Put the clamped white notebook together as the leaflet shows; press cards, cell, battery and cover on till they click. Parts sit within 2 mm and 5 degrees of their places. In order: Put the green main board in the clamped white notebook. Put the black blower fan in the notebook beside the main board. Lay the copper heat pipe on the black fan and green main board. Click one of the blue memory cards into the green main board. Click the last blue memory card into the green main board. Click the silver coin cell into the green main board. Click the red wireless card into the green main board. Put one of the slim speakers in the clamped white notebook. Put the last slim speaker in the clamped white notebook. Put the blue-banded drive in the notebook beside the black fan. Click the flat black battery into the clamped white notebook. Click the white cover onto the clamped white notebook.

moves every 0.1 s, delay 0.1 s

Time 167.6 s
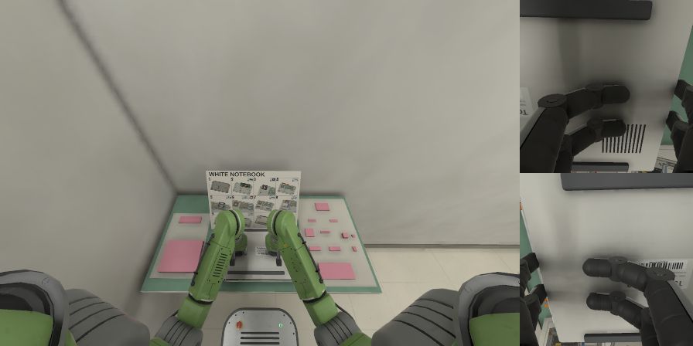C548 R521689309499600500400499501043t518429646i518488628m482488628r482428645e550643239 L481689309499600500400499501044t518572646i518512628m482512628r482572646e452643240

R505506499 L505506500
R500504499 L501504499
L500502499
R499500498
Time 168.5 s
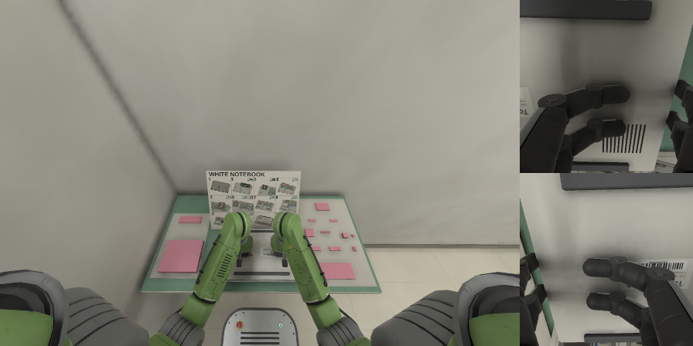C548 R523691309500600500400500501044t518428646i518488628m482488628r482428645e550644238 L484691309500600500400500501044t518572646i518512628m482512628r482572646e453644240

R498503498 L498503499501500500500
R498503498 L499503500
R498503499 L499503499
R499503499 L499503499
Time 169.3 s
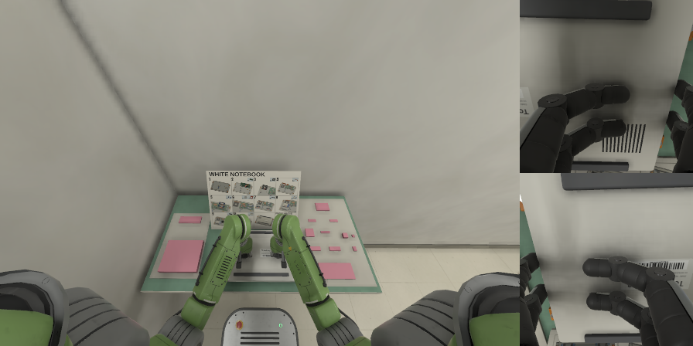C548 R523695309500600500400500501043t518429646i518488628m482488628r482429645e551645238 L483695309500600500400500501044t518572646i518512628m482512628r482572645e452644239

hold
hold
hold
R503500499 L496500499500500500500
R506499499 L493500499
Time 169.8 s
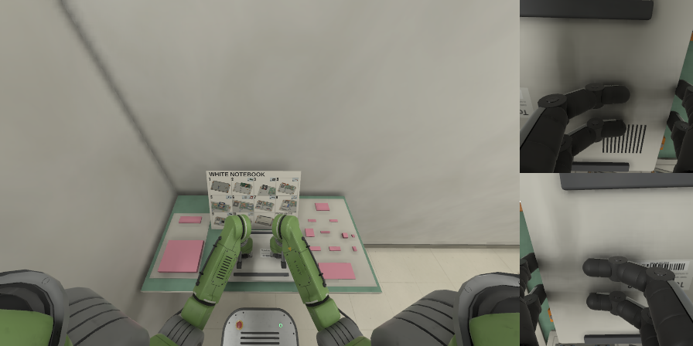C547 R523695309500600500400500501043t518429646i518488628m482488628r482429645e551645238 L483695309500600500400500501044t518572646i518512628m482512628r482572645e452644239

R508499499 L491500500
R509499499 L491500500
R508501499 L493502499
R505504499 L495504499
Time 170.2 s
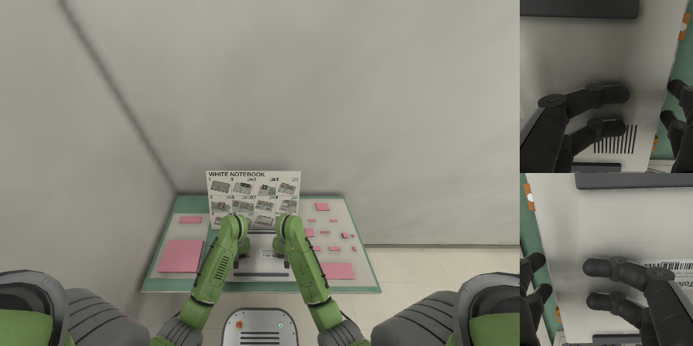C548 R527695309500600500400500501040t518432647i518488628m482488628r482432646e551644237 L480695309500600500400500501041t518569647i518512628m482512628r482568647e452644238

R503505499 L497505499
R501505499 L499505499
R501506499 L499507499
R501508499i500501502 L499508499i500499502m500499502
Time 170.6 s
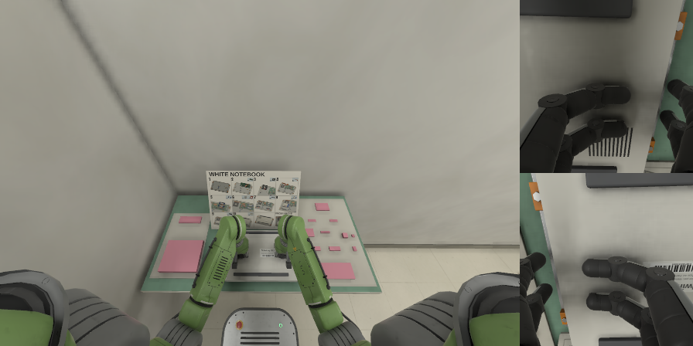C547 R527697310500600501400500501039t518432647i518487627m482487627r482432646e551645237 L479697310500600501400500501039t518568647i518513626m482513626r482568647e452645239

R501509499i500502504m500501503 L498509499i500498505m500497504
R502510499i500503506m500503505 L498510499i500496507m500495506
Ri500504507m500504507 Li500495508m500494508
R503508499i500505508m500506508 L497508499i500494508m500492509
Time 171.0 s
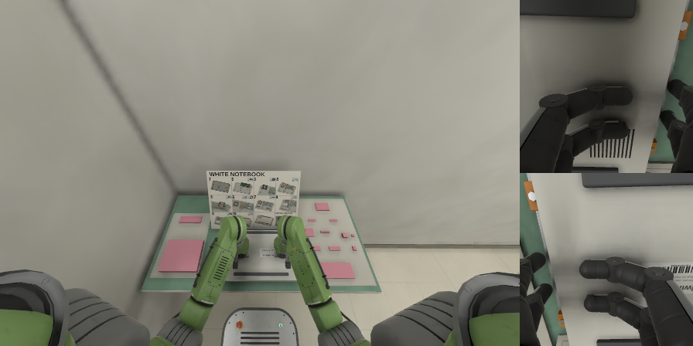C547 R527698310500600501400500501038t518432647i518486625m482486625r482432646e551645238 L480698310500600501400500501038t518568647i518514625m482514625r482568647e452645240

R503504499 L497505499
R502500499 L497501499
R501498499 L498498499
R501496499i500501500m500501499 L499496499i500499500m500500499
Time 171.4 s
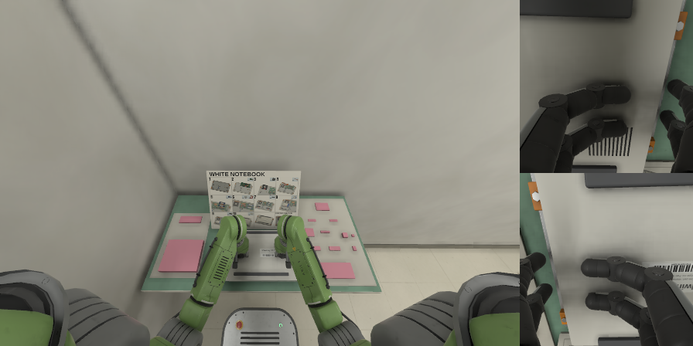C547 R528696310500600501400500501039t518432647i518487629m482487629r482432646e551645237 L479696310500600500400500501040t518568647i518512629m482512629r482568647e452645239

R500496499i500502498m500501497 L500496499i500500497m500500497
Ri500500496 L500498499m500502495
Ri500500499m500500499 Li500501499m500501499
hold
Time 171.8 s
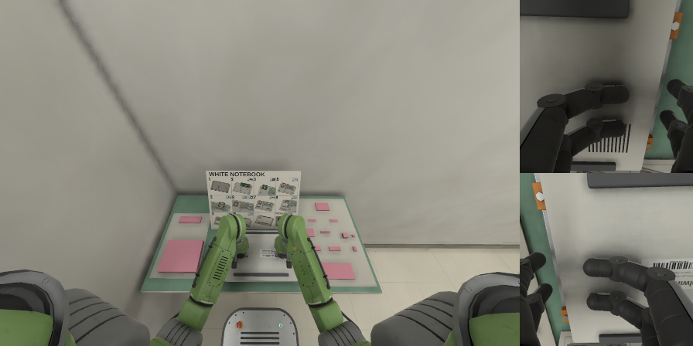C548 R528695309500600500400500501040t518432647i518488627m482488627r482432646e551644237 L479695309500600500400500501040t518568647i518512627m482512627r482568647e452644238

hold
Rm500499501
L499500499
R499500499
L499500499
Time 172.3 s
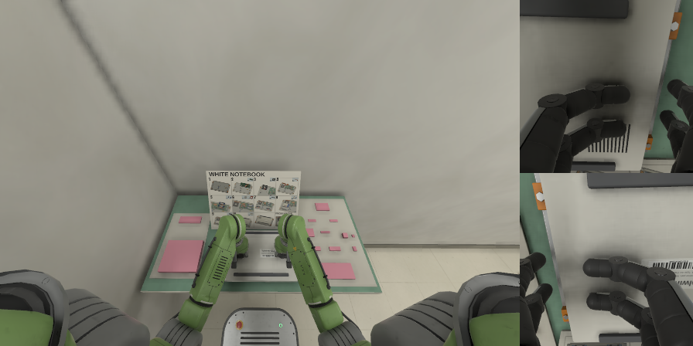C548 R527695309500600500400500501040t518432647i518488628m482488628r482432646e551644237 L479695309500600500400500501040t518568647i518512628m482512628r482568647e452644238

hold
hold
hold
R500494499t500509501i500549520m500549520r500511501 L500494499t500490501i500451520m500451520r500489500
R501487500t500505500i500571519m500571518r500505500 L499488500t500494500i500429519m500429519r500495500
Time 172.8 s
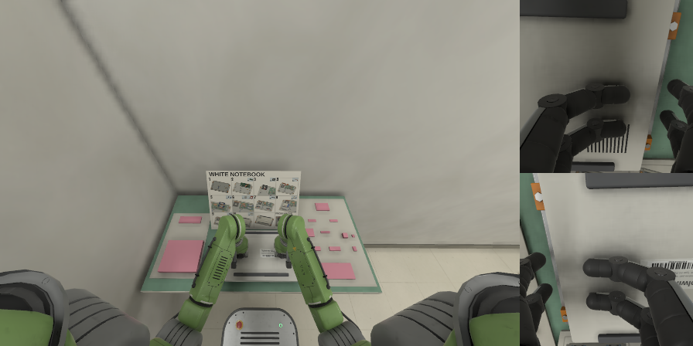C548 R527694309500600500400500501046t518434647i518496634m482495635r482434647e551644237 L479695309500600500400500501046t518566647i518504634m482504634r482566647e452644238

R504482504i500565512m500567512r500503500 L496482504i500434512m500435512
R509482508i500554499m500554499e497492509 L491483508t500501499i500444499m500445499e502499504
R514482516i500525497m500523497 L487482516t500501499i500475496m500475496
R517485518i500507499m500505499 L484484520i500494499m500493499
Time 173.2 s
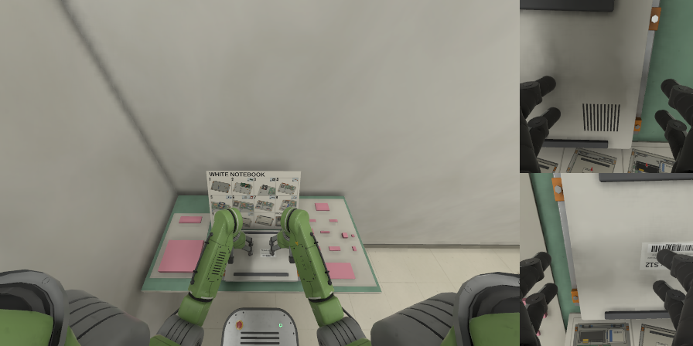C547 R531687313500600500400500501114t518437647i518567646m482567646r482437647e550642241 L475687313500600500400500501114t518563647i518433645m482433645r482563647e453644242

R516488517i500496501m500496501 L484488518i500504501m500504501
R512489514 L487490513
R508492508 L491492508
R506495504 L494495504
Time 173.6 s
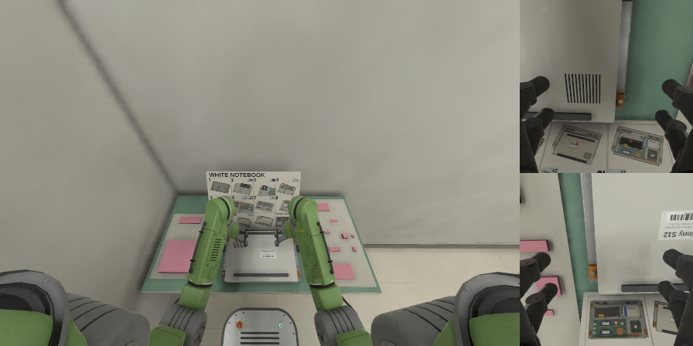C548 R537683319500600500400500501111t518437647i518564646m482564647r482437647e549641245 L469683319500600500400500501111t518563646i518436646m482436646r482563647e454642247

L498498502
R501499500 L500499500
R500499500
hold
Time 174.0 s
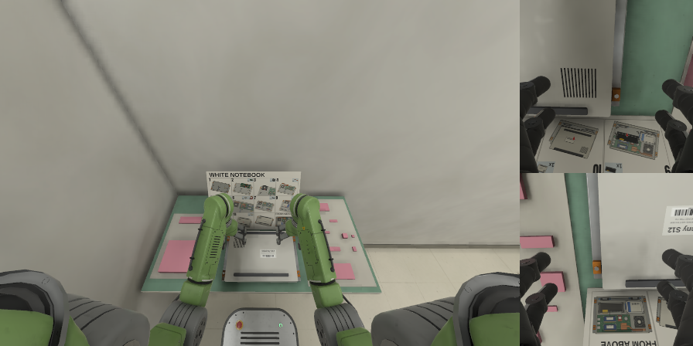C548 R538682320500600500400500501110t518437647i518563646m482563647r482437647e549640247 L469683320500600500400500501110t518563646i518436646m482437646r482563647e454642248

hold
hold
hold
hold
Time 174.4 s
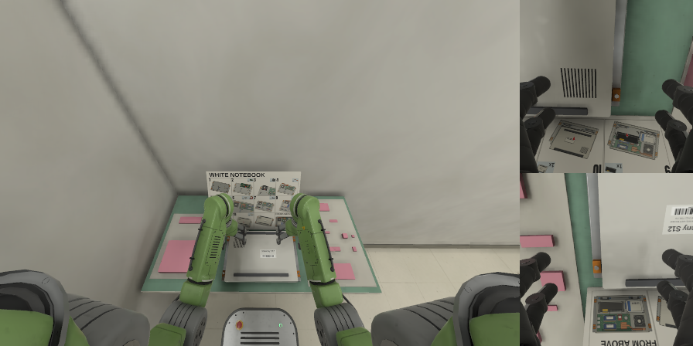C548 R538682320500600500400500501110t518437647i518563646m482563647r482437647e549640246 L469683320500600500400500501110t518563646i518436646m482437646r482563647e454642248

hold
hold
hold
hold
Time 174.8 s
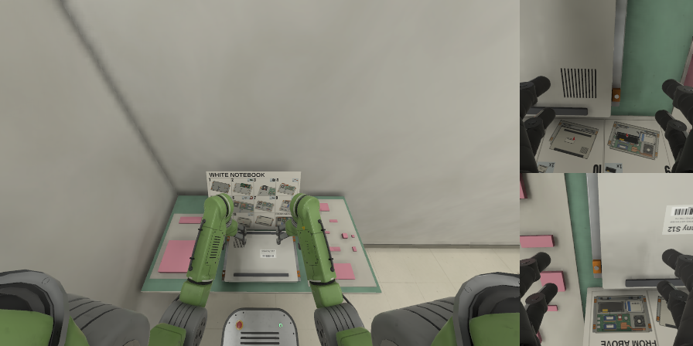C548 R538682320500600500400500501110t518437647i518563646m482563647r482437647e549640247 L469683320500600500400500501110t518563646i518436646m482437646r482563647e454642248

done
